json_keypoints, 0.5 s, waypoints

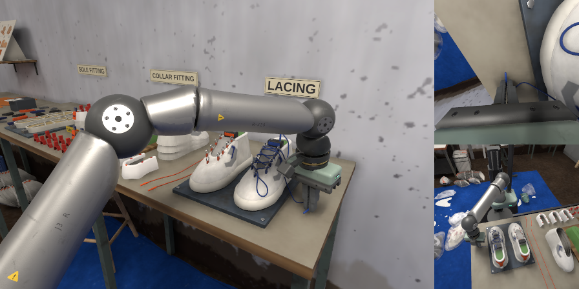R 630 -238 16, 17 -4 -98, 25 97 0, 3. Base. Camera 69 -349 374, 77 52 -36, 56 -83 0
{"arm": {"points": [609.4, -233.5, 134.0, 626.6, -249.8, 15.8, 632.5, -227.2, 15.9]}, "base": [0.0, 0.0, 0.000]}

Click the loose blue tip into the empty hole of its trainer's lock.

{"arm": {"points": [594.8, -210.6, 225.8, 645.5, -223.4, 117.3, 646.8, -203.4, 117.4]}, "base": [0.0, -0.6, 0.000]}
